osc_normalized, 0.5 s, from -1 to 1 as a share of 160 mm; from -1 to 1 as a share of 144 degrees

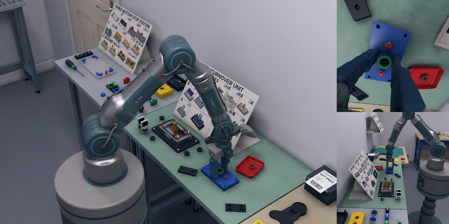R 443 -262 892, 7 -2 -100, 98 -21 7, 39. Base. Camera -745 -1081 2218, 59 56 -58, 68 -74 -2

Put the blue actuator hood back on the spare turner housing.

[0.025, 0.122, 0.178, 0.001, 0.001, 0.000, 0.34, 0.000, 0.000, 0.000]
